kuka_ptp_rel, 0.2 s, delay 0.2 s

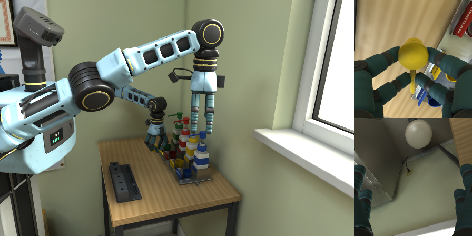R joints 123 -6 -132 16 -39 111 109, 575 -114 421, 0 0 -100, 0 100 0, 112, tips 19 -66 131, 19 66 131, -19 66 131, -19 -66 131. L joints 66 85 -75 119 -96 83 77, 388 364 107, 0 0 -100, 73 68 0, 21, tips 18 19 129, 19 -18 130, -19 -9 127, -19 9 127. Torso joints 693. Base. Camera 553 -787 642, -6 95 -31, 100 7 4

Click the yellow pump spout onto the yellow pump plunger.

R: PTP_REL {A1 0.34, A2 0.34, A3 0.07, A4 0.82, A5 0.07, A6 -0.26, A7 0.26}
L: PTP_REL {A1 6.75, A2 -5.99, A3 -0.96, A4 -9.58, A5 0.46, A6 5.29, A7 -25.99}
L: GRIP(6.3)
